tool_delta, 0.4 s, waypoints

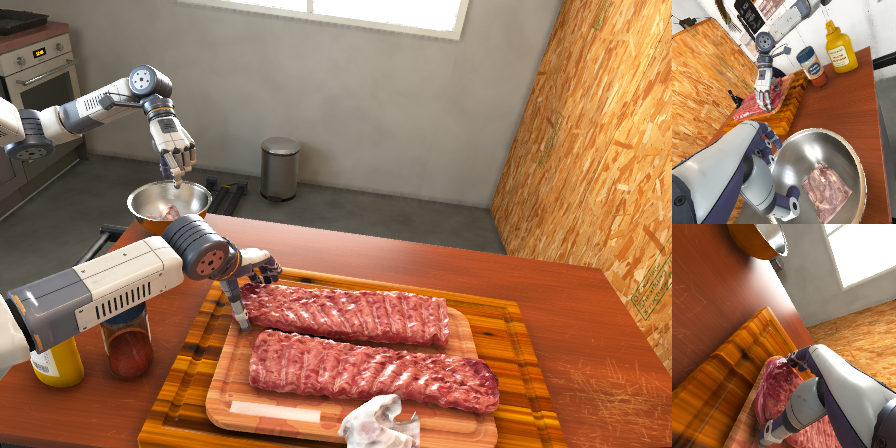R -83 580 605, 37 93 -4, 9 0 100, 96, tips 15 -12 123, 21 103 125, 4 106 125, -13 105 121, -28 103 103. L -311 520 900, 10 98 -14, -57 17 80, 39, tips 15 -9 116, 15 -84 117, 6 -44 74, -10 -40 66, -21 -39 59. Camera 1590, 6 55 83, 99 -11 0

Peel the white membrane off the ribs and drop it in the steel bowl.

R498500492500500500500t500499500i500502499m500501500r500501500l500501500 L492493446500500500499t500500500i500500500m500500500r500500500l500500500
